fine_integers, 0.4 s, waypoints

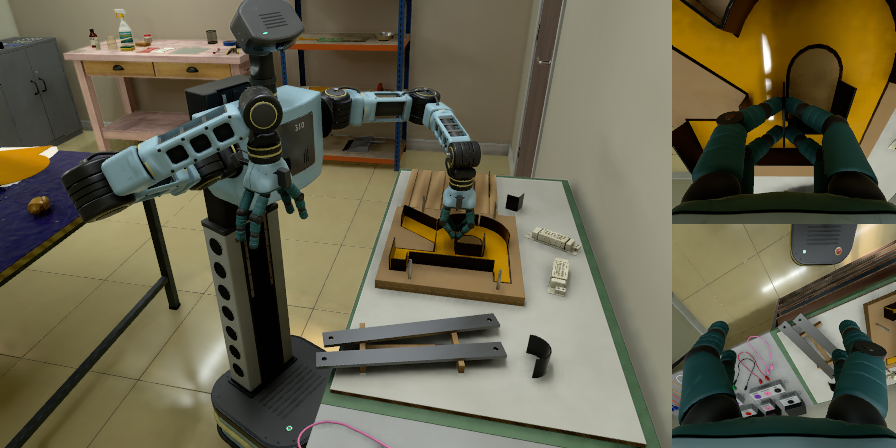R 337 -270 326, 0 0 -100, 0 100 0, 112, tips 19 -66 131, 19 66 131, -19 66 131, -19 -66 131. L 459 270 92, 0 0 -100, 91 42 0, 0, tips 19 6 130, 19 -7 130, -19 -7 131, -19 7 130. Base. Camera 957 -815 794, -56 66 -50, 77 63 -3
33669,-26992,32574,0,-31395,1,11170,1858,-6587,13115,1857,6571,13121,-1857,6571,13121,-1857,-6572,13120,45904,27034,9173,-16853,-26503,-5,0,1853,645,13025,1857,-715,13029,-1857,-662,13068,-1857,689,13048,0,0,0

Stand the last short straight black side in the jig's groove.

33660,-26925,32591,0,-31405,4,11170,1858,-6583,13116,1857,6567,13123,-1857,6567,13123,-1857,-6567,13123,46269,27435,8321,-16850,-26508,-3,0,1852,-440,12452,1857,958,12141,-1857,1076,12081,-1857,-1014,12147,-3,0,1
